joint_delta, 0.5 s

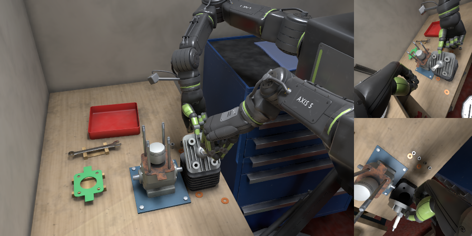R joints 100 77 -116 126 101 -61 141, 342 -212 130, 6 86 -51, -15 -50 -85, 6, tips 18 18 125, 19 33 77, 6 44 74, -10 40 66, -22 39 59. L joints 106 23 -101 127 62 -65 76, 366 -39 215, 1 0 -100, -78 62 0, 0, tips 15 -44 124, 24 -52 125, 6 -53 125, -10 -41 60, -22 -40 55. Torso joints 432. Base. Camera 666 440 706, -31 -76 -57, -93 38 0

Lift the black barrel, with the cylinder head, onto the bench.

R468511486481483527465494t500499499i500500500m500500500r500500500l500500500 L500502500500500501499501t501497499i499502500m500501500r500500500l500500500 B500500500
